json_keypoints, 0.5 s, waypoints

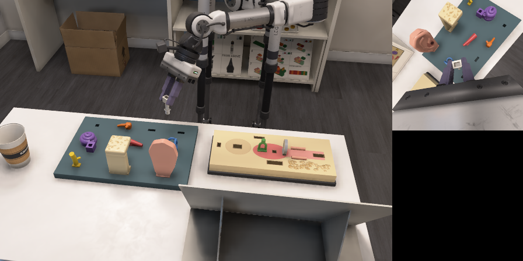R 792 -182 172, 43 -36 -83, -64 -77 -1, 19. Base. Camera 1654 15 813, -75 -10 -65, -13 99 0
{"arm": {"points": [739.8, -139.0, 271.0, 804.3, -166.7, 171.7, 779.0, -196.8, 171.5]}, "base": [0.0, 0.0, 0.000]}

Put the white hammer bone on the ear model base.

{"arm": {"points": [771.7, -1.8, 270.1, 815.9, -53.5, 170.8, 798.8, -63.9, 170.6]}}
